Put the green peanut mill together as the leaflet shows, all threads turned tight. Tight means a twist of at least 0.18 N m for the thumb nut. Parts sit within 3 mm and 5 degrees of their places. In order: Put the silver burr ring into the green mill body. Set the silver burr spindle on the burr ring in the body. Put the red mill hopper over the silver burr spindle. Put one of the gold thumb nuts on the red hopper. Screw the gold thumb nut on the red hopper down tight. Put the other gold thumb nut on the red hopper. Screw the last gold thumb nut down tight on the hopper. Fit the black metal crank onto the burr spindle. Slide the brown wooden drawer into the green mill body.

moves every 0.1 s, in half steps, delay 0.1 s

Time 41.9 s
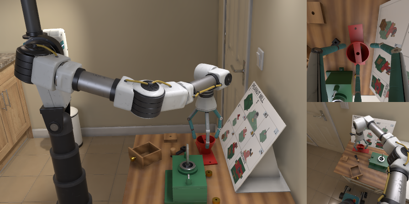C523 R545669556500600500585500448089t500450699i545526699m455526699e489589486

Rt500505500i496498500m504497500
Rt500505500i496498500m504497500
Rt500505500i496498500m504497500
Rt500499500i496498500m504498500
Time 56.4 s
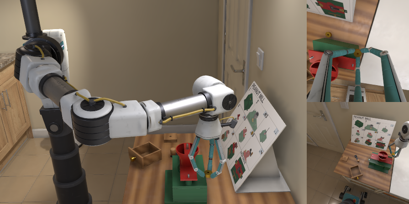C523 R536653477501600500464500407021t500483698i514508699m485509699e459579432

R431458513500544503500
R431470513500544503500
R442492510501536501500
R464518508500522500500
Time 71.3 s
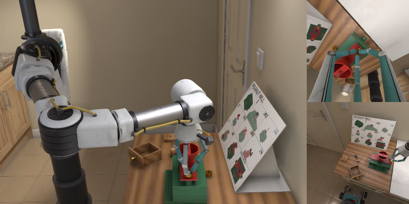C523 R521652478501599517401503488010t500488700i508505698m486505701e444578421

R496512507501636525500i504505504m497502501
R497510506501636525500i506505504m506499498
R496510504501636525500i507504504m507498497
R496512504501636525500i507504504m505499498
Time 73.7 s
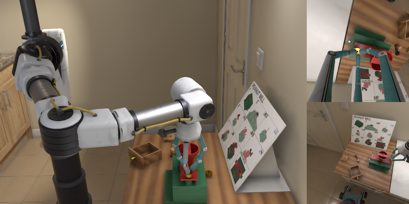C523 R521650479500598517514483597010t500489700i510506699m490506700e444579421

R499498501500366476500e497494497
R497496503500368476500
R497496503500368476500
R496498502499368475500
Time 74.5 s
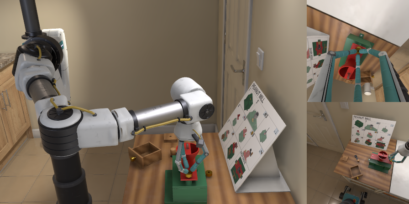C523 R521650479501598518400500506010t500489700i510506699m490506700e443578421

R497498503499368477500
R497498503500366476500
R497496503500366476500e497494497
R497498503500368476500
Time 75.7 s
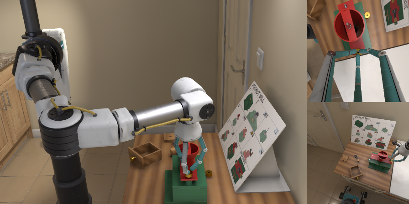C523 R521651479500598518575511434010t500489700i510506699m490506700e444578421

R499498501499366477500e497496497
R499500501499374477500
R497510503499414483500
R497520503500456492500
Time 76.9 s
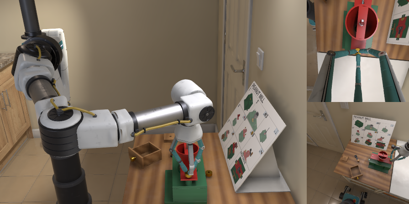C523 R521652478501598517585508449008t500488699i510505699m493506697e444579422

R495512506501636525500m494500503
R494512503500636524500m493500504
R494512503500636524500i499502501m492501504
R493512502501634525500i499503502m492502505
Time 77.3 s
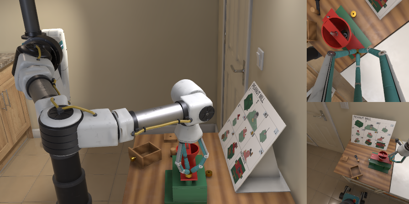C523 R521652479501598517520517403008t500488700i511503699m493504698e444578421

R494512503501634525500i498504502m491503505
R493512502501636525500i498505502
R493514505501636525500m490503504
R492514506503636527500i499506502m490503503
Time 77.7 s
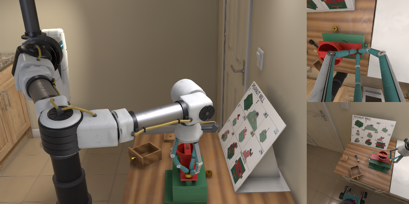C523 R522652478502599517433514427008t500488700i510504699m492504700e444579421

R490514508503602521500m490503503
R492514509i500506502m491503502
R492514509500520506500
Rm497503500
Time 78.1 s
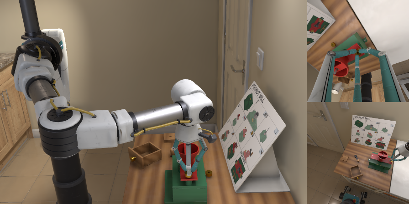C523 R522652478501598517408508463012t500488700i510504699m486505701e444579421

Ri500506503m498503500
Ri500507503m500502500
R499498501500500500500m504499499
Rm505498498
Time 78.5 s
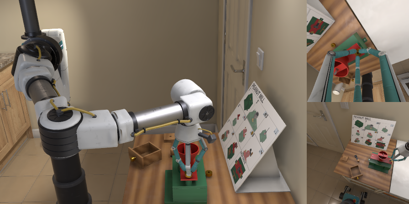C523 R522652478502599517407508463013t500488700i510505699m485508701e444579421

Ri500507503m505498499
Ri501506502m503499499
hold
R492506506
R488516511500500503500i502505501
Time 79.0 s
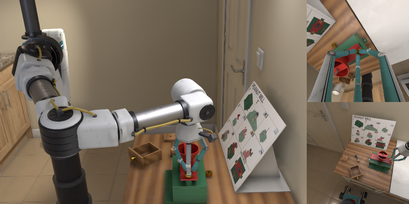C523 R522651478502599517407508463010t500488700i509507700m490506700e444579421

R485520511502522507500
R488518511504562514500
R490516508503598521500
R492516509503620524500
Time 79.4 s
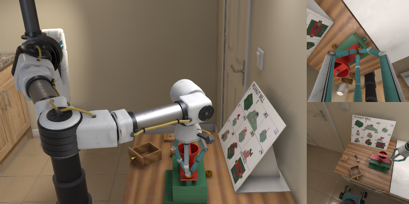C523 R521652478502599517403506476010t500488700i511504698m490506699e443579421

R493516510501630525500
R493514510501634525500t500501500i501509504
R495516509501636525500
R495516509503636527500
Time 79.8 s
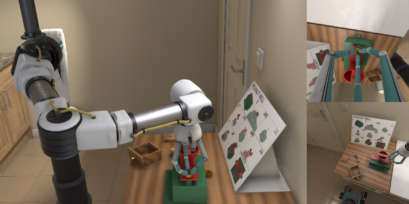C523 R521652478501599517413493549010t500489699i510504699m490506699e443580421

R496516510503634527500e494504497
R496514510501634525500i500503501e499498499
R493514510501634525500t500499501i500501500e494502497
R492514509501634525500i499498499e494504497
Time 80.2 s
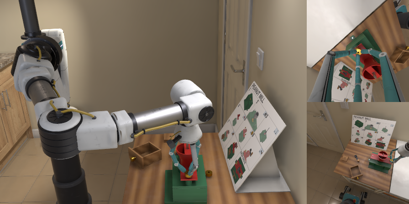C523 R521652478501599517477484596012t500490699i511512702m490506699e444580422

R492514509503636527500i499495498
R495514509503636527500i500495498
R495514509503610521500t500499501i500496499
R495514509502566513500t500499501
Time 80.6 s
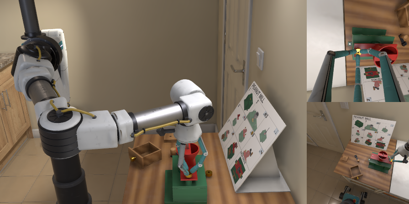C523 R521652478501599517557486581010t500489699i510507700m490505699e444580422

hold
Rt500499501m499501502
hold
hold
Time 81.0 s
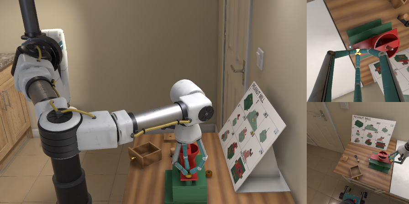C523 R521652478501598517578488562010t500488699i510506699m490505698e443580422

R495502506
R495494506501494501500m499502502
R495492506500456494500m499502502
R496492504501414484500
R496494504500384479500t500501500
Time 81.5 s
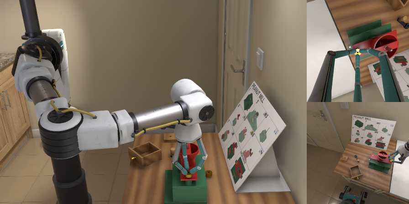C523 R520652479500598517573488568011t500488700i510506699m489506700e443580422

R497496503500372476500m501499499
R497498503500368476500t500501499
R499498501500366476500
R499498501499366477500e497494497
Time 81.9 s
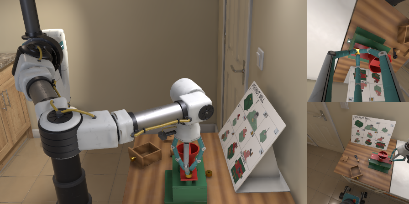C523 R520651479501598518505482598010t500489700i510506699m490506700e443580421

R499496501497368476500
R497496503499368475500
R497498503500368476500
R496498502500366476500
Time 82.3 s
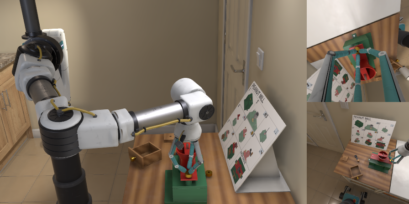C523 R520651479500598518430488571010t500489699i510506699m490506700e443579421

R499498501500366476500
R499498501499368475500
R497498503499368475500
R497498503499368475500
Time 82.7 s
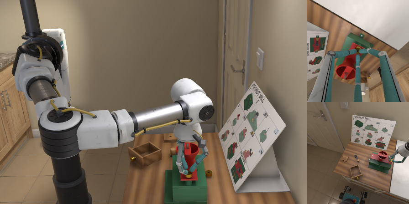C523 R520651479500598518400501497010t500489699i510506699m490506700e443579421

R497496503500366476500
R499496501499366477500
R497498503499368477500e497496497
R497498503500368476500
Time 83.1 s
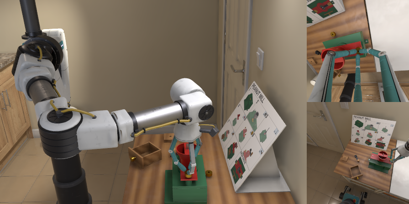C523 R520651479500598518435514425010t500489699i510506699m490506700e443580421

R497498503500368476500
R499496501500366476500
R499498501500366476500
R499498501500366476500
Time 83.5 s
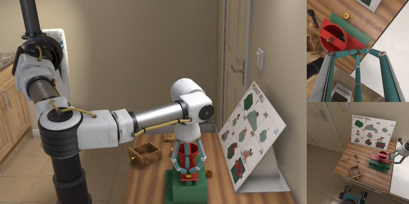C523 R520651479500598518512518402010t500489699i510506699m490506700e443579421

R497498503500368476500
R497496503499368475500
R497496503499368475500e497494497
R497496503500368476500
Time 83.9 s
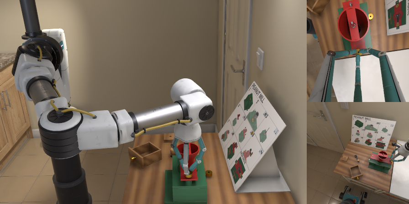C523 R520651479500598518581510443010t500489699i510506699m490506700e443580421

R499500501499374477500
R499512501499412486500
R497522503500454492500
R497518503500486497500
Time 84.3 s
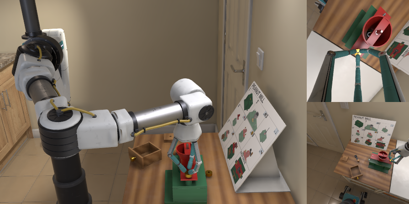C523 R521652479500598518599497512009t500489699i510506699m491505699e443579421

R494516503499504501500
R496514504499546510500
R496514504501590517500m497502503
R495514506501620523500t500500501m496502504
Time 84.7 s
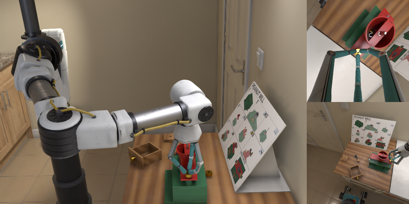C523 R521652479501599517599497511008t500489699i510506699m493505697e443579421

R495514506501630525500m494502504
R496514504501634525500m493503504
R496514504501636525500m492503505e499498499
R494514503501636525500m491503505
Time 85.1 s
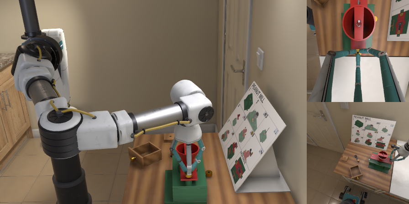C523 R521652479501598518580510441007t500488700i510504699m494505697e443580422

R493514502501634525500i499503501
R493514502500634527500i498505501m489504505
R493514502500636527500m487504506
R492516500500636527500i498506502m486504506
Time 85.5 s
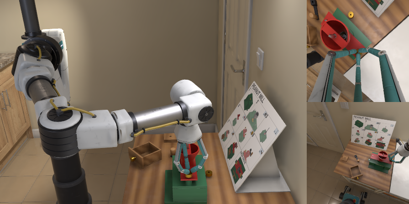C523 R521652479502598518510518402007t500488700i511502699m495505698e443579421

R490516502500636527500i498507502
R489516503503634527500i498507502m485505505
R489516506503634527500i498508502
R489516506503634527500m485506504
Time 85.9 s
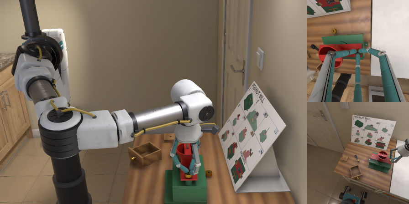C523 R522652478502598517433514427007t500488700i510503698m493504700e443580421

R490516508501636528500
R490516508500636527500i499508503e500500500
R492514509500634527500i500509504m503500499
R493514507501634525500t500500499i502509504m510497496
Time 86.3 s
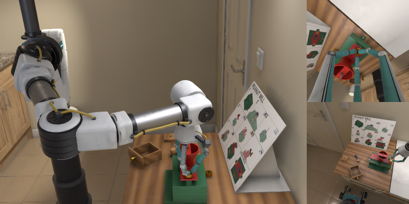C523 R521652478501598518400501500016t500488700i507503697m479509703e443580421

R493514507503634527500i503510504m510497496
R493514507503636527500m506498498
R495514509501636525500i504510505
R495514509501634525500i505511505
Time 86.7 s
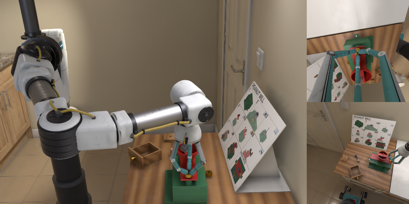C523 R521652478501598518432488572008t500489699i507504698m489506699e443580421

R495514509501634525500
R495514509501634525500t500500501i506511504
R496514510501634525500t500499502
R496514510501634525500i507509504e494502497
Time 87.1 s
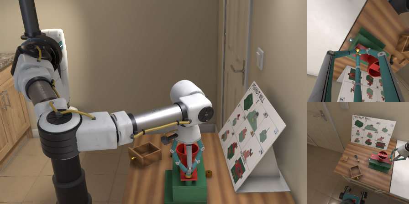C523 R520652478501599517508483598008t500490698i507506700m490506699e443580422

R496514507501628523500i506505502e494502497
R496514507501590517500i499495498e493500496
R496514507502548510500t500499501i497492497m499499501
Ri497493497
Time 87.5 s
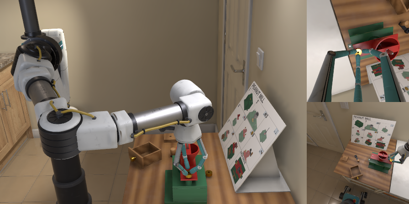C523 R521652478501599517573488567014t500489699i513513702m491506699e443580422

Rt500499501m498499501
hold
Rm498500502
hold
